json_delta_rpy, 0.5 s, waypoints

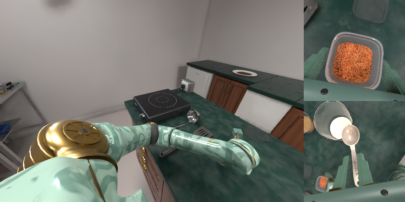R 445 -127 371, 20 -28 -94, -81 -59 1, 12. L 539 103 82, 61 10 -79, 16 -99 0, 92. Base. Head 55 32. Camera 118 73 535, 49 69 -53, 82 -57 0

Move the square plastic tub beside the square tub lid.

{"right": {"position": {"x": 0.0, "y": 0.2, "z": 0.1}, "grip": 0.08}, "left": {"position": {"x": -1.8, "y": 0.0, "z": -4.8}, "rotation": {"roll": 2.4, "pitch": -16.5, "yaw": -0.3}, "grip": 0.80}, "base": {"forward": 0.0, "left": 0.1, "turn_left": 0.0}, "head": {"pan": -0.1, "tilt": 0.0}}
